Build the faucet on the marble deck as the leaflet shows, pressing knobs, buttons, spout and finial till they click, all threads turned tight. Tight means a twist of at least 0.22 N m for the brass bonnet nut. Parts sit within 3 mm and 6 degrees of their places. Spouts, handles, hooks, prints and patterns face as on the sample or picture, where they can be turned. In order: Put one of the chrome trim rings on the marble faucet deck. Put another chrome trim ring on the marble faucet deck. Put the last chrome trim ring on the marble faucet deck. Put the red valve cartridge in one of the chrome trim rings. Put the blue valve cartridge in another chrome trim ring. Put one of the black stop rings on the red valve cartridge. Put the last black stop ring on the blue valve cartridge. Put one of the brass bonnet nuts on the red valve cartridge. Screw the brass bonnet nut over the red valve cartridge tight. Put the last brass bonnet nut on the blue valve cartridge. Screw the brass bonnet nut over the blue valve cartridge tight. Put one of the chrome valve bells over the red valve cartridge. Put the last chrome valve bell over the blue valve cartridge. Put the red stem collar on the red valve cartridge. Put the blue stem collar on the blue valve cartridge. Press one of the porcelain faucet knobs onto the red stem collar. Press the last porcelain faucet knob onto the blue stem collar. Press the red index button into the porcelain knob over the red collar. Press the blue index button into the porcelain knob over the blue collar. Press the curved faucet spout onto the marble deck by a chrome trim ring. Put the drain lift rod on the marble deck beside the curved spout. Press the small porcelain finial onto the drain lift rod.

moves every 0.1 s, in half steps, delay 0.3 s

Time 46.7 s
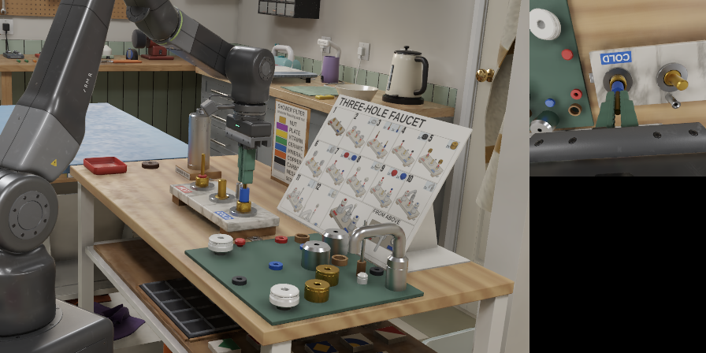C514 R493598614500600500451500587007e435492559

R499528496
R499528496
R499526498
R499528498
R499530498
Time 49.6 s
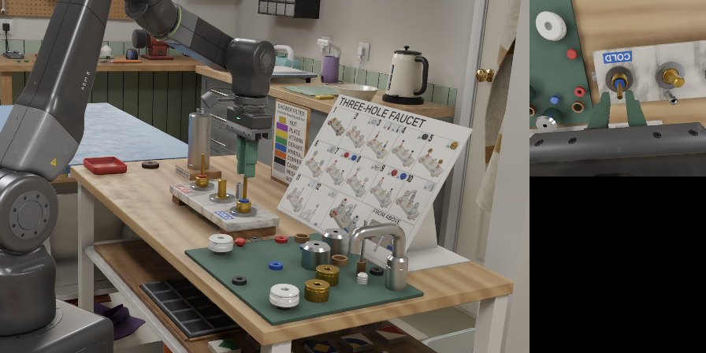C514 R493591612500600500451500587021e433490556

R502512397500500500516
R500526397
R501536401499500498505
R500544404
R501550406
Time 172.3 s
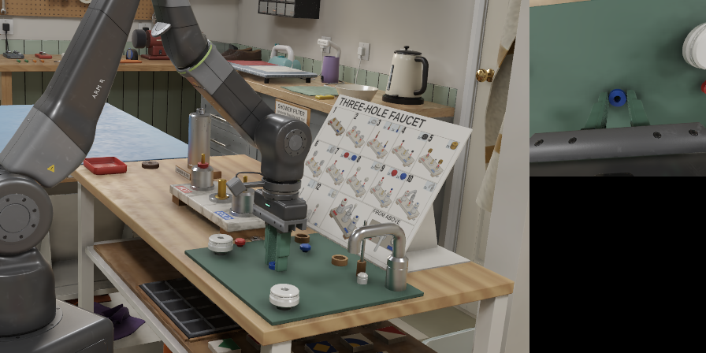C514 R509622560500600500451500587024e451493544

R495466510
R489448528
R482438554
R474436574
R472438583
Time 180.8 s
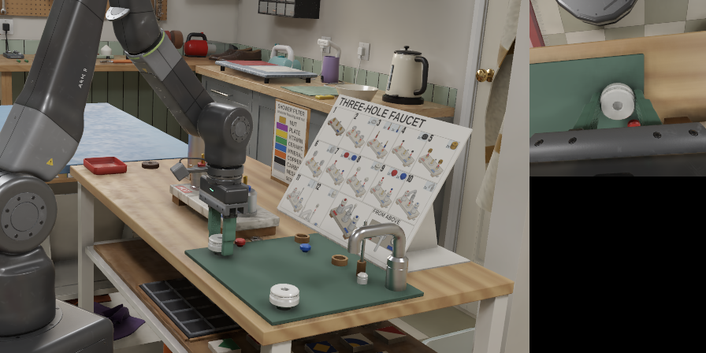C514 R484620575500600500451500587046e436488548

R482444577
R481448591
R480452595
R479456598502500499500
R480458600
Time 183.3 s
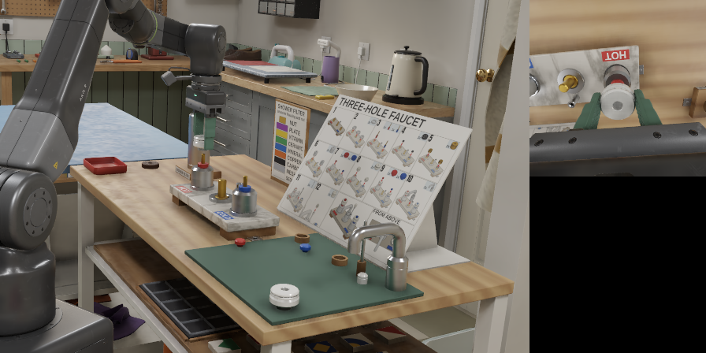C514 R468590658500600500451500587046e426503581

R499522498
R499520498
R499518498
R501516497
R501520497
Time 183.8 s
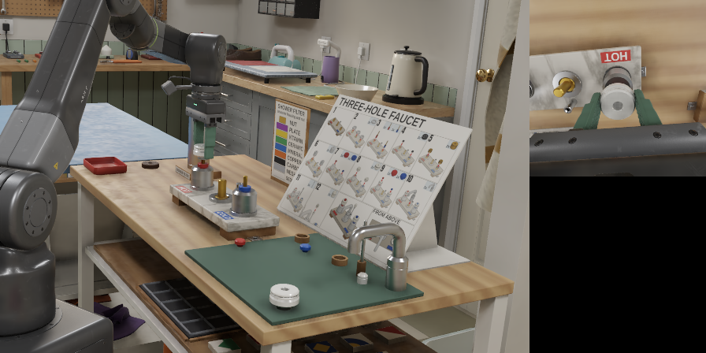C514 R468596658500600500451500587046e426504582

R501526497
R501532497
hold
R501528497
R501514497
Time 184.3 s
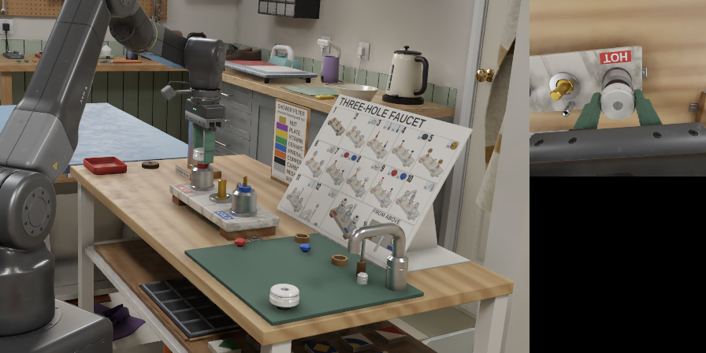C514 R468598658501600501451500587046e426505583

R501502497
R501498497
hold
hold
hold
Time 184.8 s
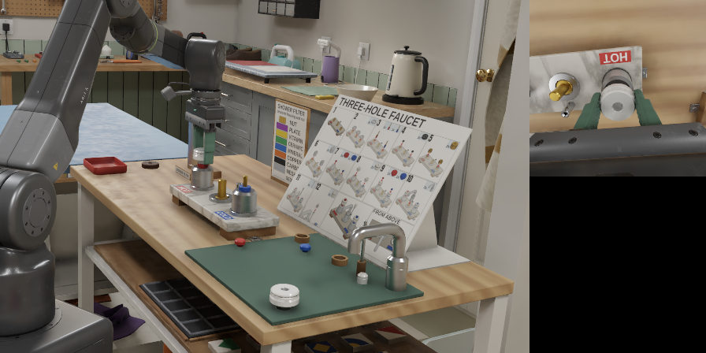C514 R468598658500600500451500587045e427505583

R501496497
hold
hold
R501496497500500500515
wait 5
R499486498
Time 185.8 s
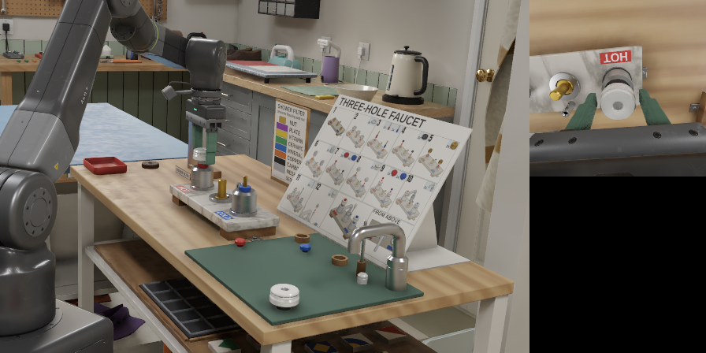C514 R468598658500600500451500587060e427505583

R499462498
R503436490
R507414474
R515414449
R523432425
R529456406
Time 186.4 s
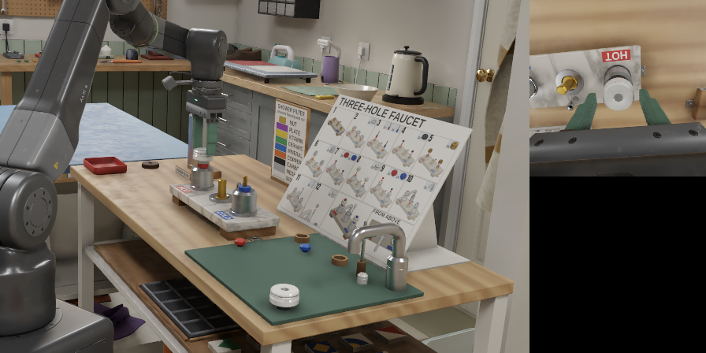C514 R468591658500600500451500587060e426503580

R533476396
R533490394
R533498396
R533504394497500499503
R533508394
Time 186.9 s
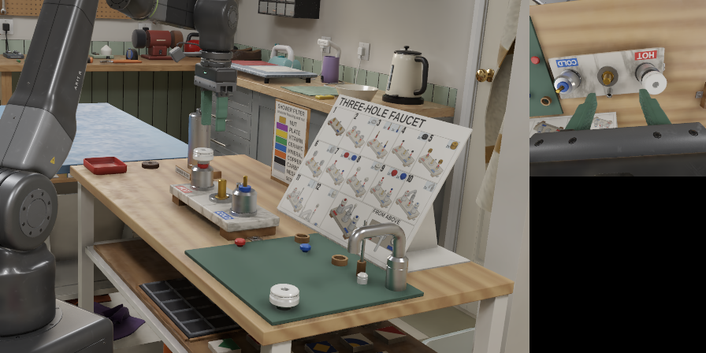C514 R475575637500600500451500587060e425491563

R533512396
R533516396500500500500
R533520396
R531522396
R531524396
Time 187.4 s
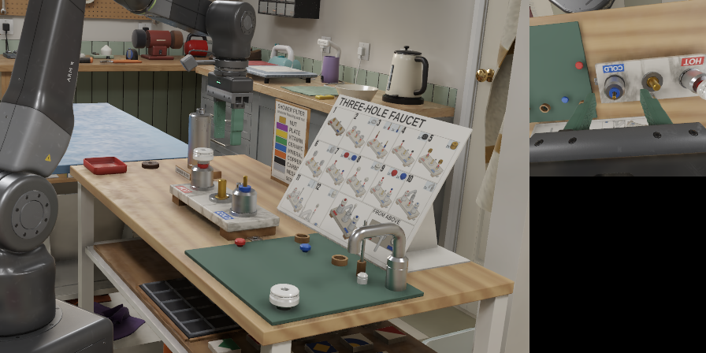C514 R484577608500600500451500587063e425485546

R531526396
R532528398
R532530398
R532532398
R531532401
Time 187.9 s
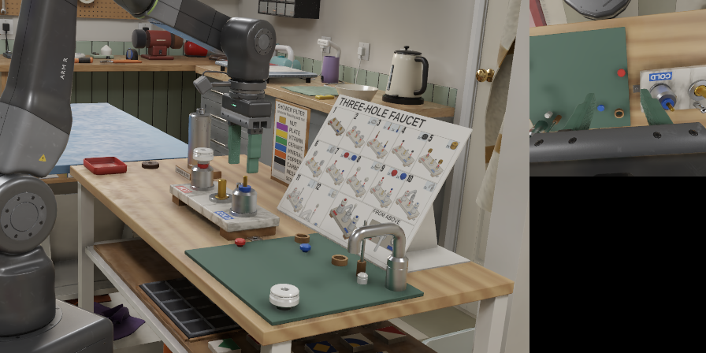C514 R493583580500600500451500587063e425482535

R531534401
R531536401
R532538403
R530542403
R531544405
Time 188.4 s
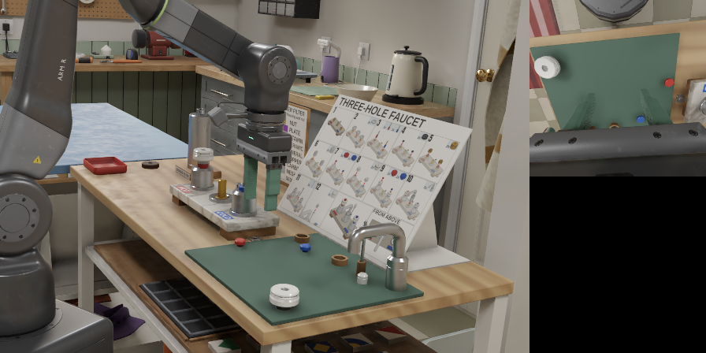C514 R501592553500600500451500587063e429482529

R529548408
R524546422
R516540447
R509528473
R503512490
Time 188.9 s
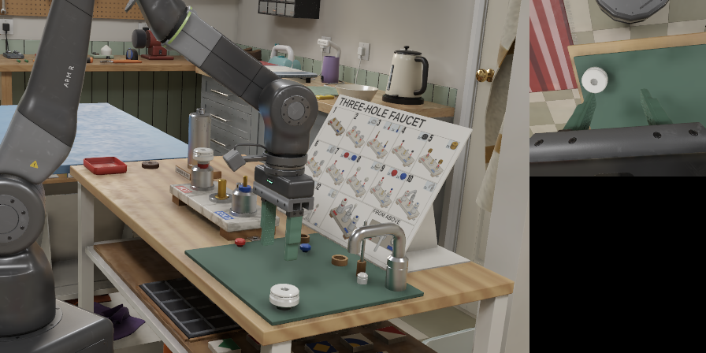C514 R510604526500600500451499587063e440485524

hold
hold
hold
hold
R497498503
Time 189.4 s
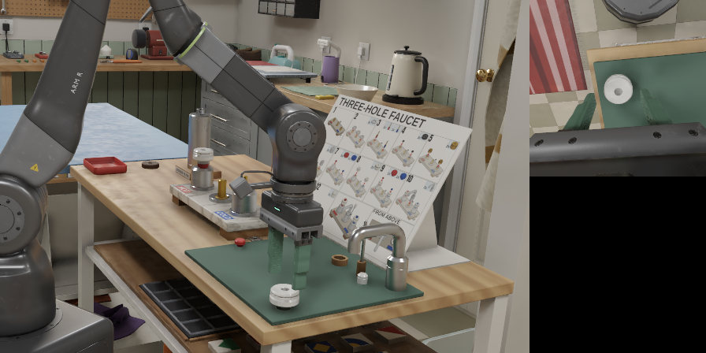C514 R513611519500600500451500587063e447487523

hold
hold
hold
R498514501
R498530501
R498534501
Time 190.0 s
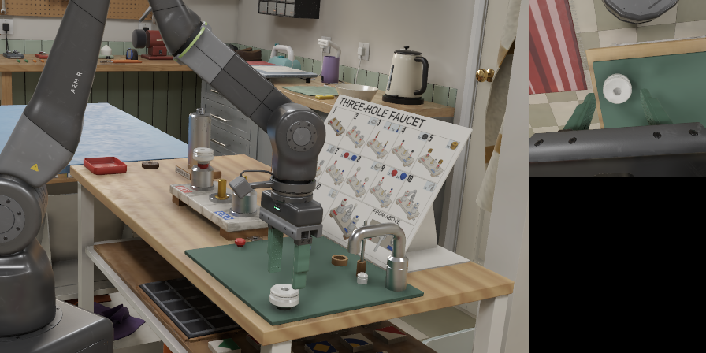C514 R512611519500600500451500587063e447487523

R498532501
R496528501
R496520500
R497510499
hold
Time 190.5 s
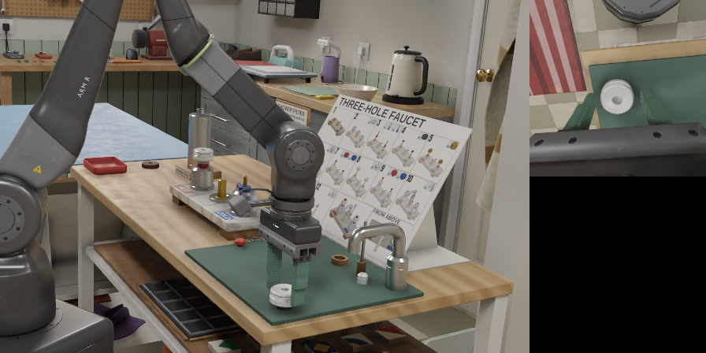C514 R512618519500600500451500587063e452489524

hold
R498498501500500500460
R498498501500500500460
R498498501500500500460
hold
R498498501500500500460
R498498501500500500490
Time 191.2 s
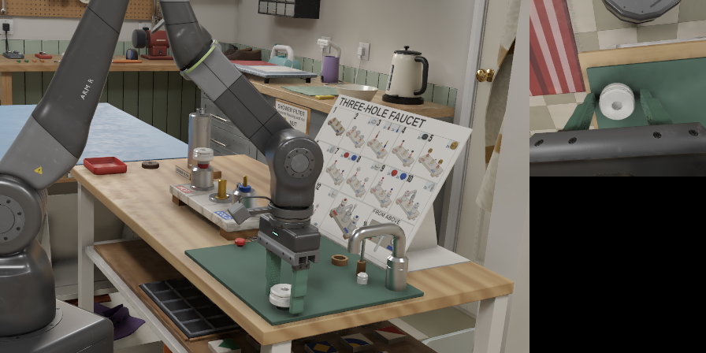C514 R512620519500600500451500587053e454490524

R499496503500500500490
R495480510500500500490
R492460524
R486450554
R482448582
R478452594
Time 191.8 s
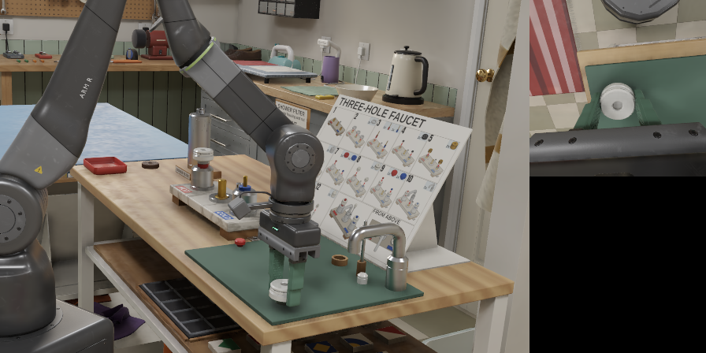C514 R512618520500600500451500587045e452490525

R479456598
R480458600
R478462600
R478464600
R476466601
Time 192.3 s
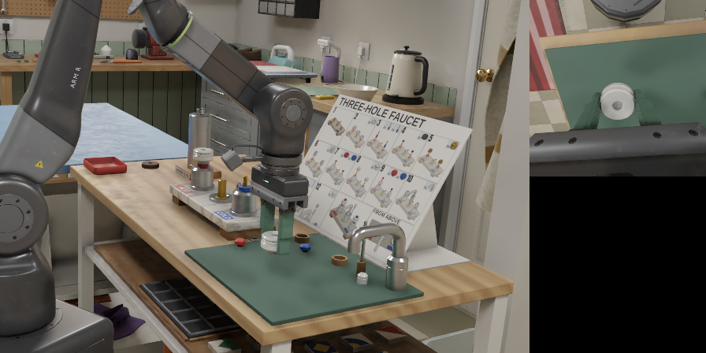C514 R507605543500600499451500587045e440485530

R477466603
R477468603
R479472602
R479474602
R477474603
